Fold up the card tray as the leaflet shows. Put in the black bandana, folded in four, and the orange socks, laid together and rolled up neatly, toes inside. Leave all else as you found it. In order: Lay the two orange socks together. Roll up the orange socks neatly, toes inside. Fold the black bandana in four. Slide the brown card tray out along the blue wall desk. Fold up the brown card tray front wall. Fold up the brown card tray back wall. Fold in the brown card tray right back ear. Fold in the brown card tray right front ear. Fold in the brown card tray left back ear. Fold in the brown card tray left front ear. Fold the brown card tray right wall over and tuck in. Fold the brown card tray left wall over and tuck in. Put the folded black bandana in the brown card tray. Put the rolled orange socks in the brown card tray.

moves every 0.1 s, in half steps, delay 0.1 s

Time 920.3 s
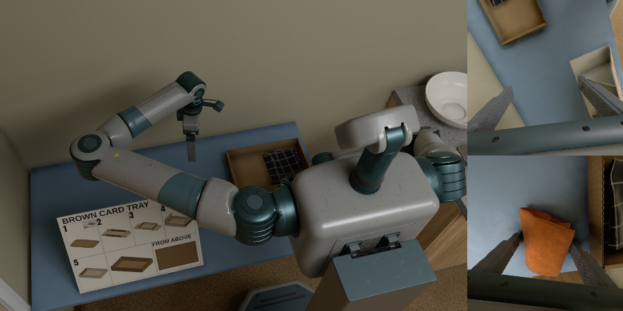C554 R585883471500600500505500600098e668799484 L476807483500600500499500400128e420737420

R503500499
R503500499500500500497
hold
R501498498500500500497
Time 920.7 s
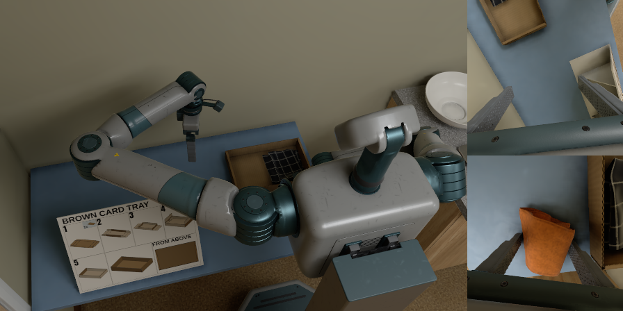C554 R585883471500600500505500600092e668799484 L476807483500600499499499400128e420737420

hold
R501498498500500500497
hold
R503498499500500500497
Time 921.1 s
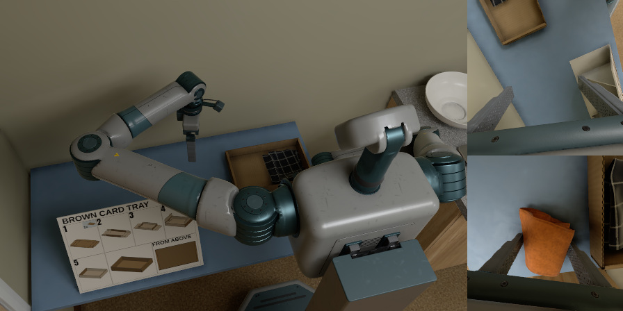C554 R585883471500600499505501600086e668799484 L476807483500600500499500400128e420737420

hold
R503498499500500500497
hold
R501500498500500500497
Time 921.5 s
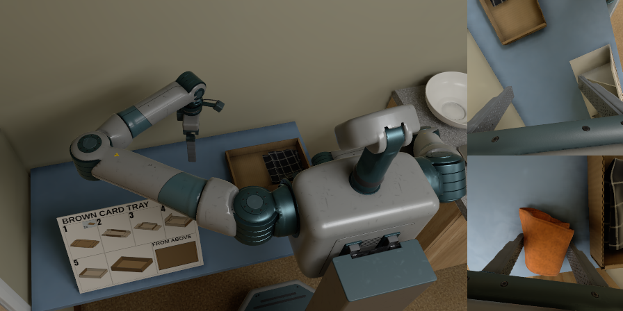C554 R585883471500600499505501600080e668799484 L476807483500600500499500400128e420737420

hold
R501500498502500501497
R503498499
R503498499500500500497
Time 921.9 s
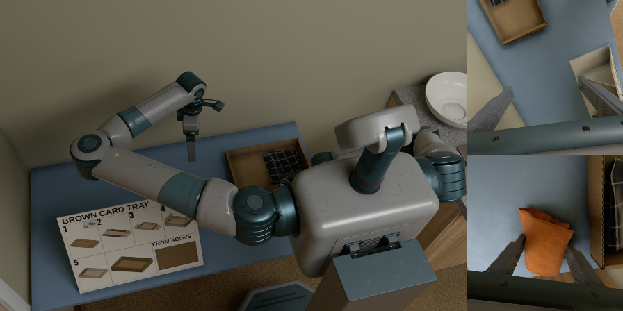C554 R585883471500600500505500600074e668799484 L476807483500600499499500400128e420737420

hold
R500498500500500500497
R501498498
R503498499500500500497
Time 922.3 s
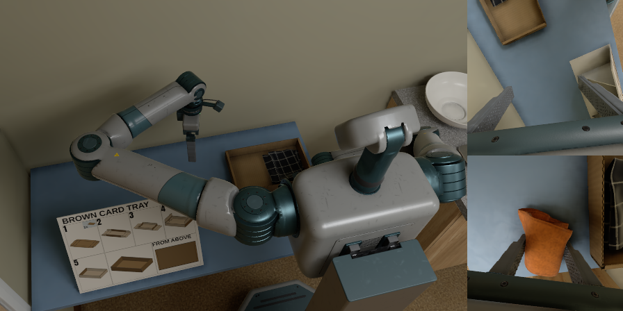C554 R585883471500600500505500600068e668799484 L476806483500600500499500400128e420737419

hold
R503500499499500502497
hold
R501500498500500500497
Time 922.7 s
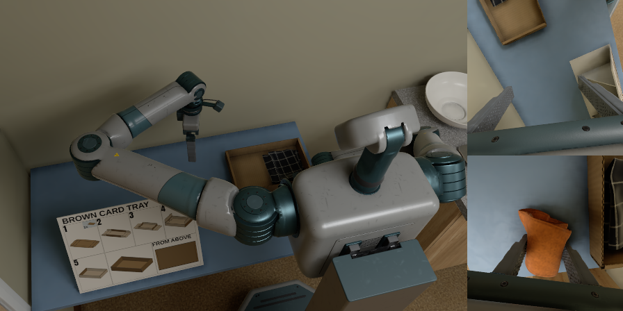C554 R585883471500600499505500600062e668799484 L476807483500600500499500400128e420737419

hold
R501498498500500500497
hold
R503498499500500500497
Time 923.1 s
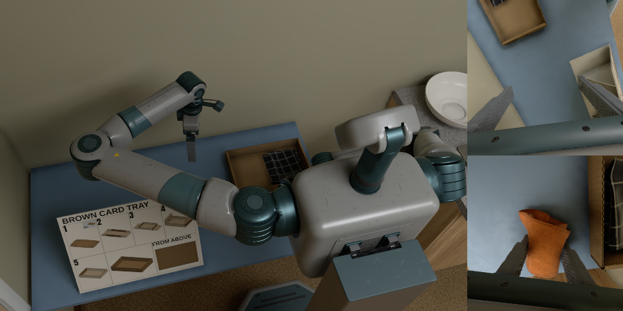C554 R585883471500600499505501600056e668799484 L476807483500600500499500400128e420737420

hold
R503500499500500500497
hold
R501500498502500501497
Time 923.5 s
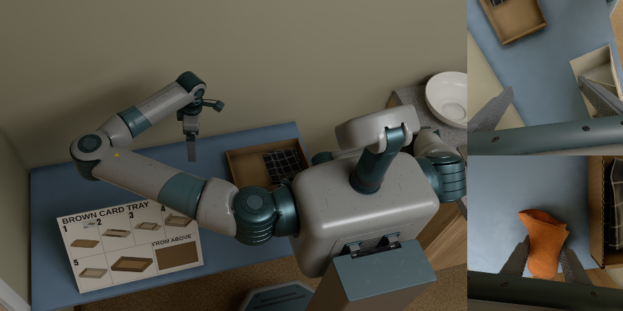C554 R585883471500600499505501600050e668799484 L476806483500600500499500400128e420737420

hold
hold
hold
hold
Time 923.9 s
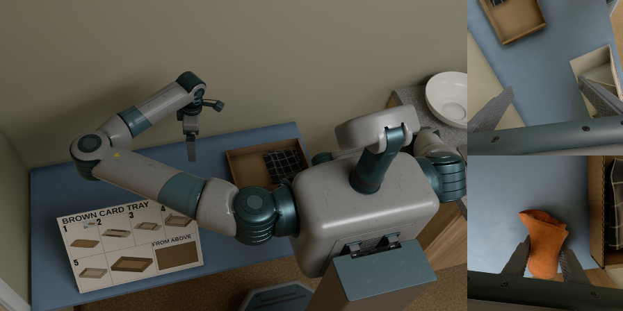C554 R585883471500600500504500600048e668799484 L476807483500600500499500400128e420737420

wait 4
R503498499
hold
hold
R501498498500500500497
R501498498500500500496
R501498498500500500497
hold
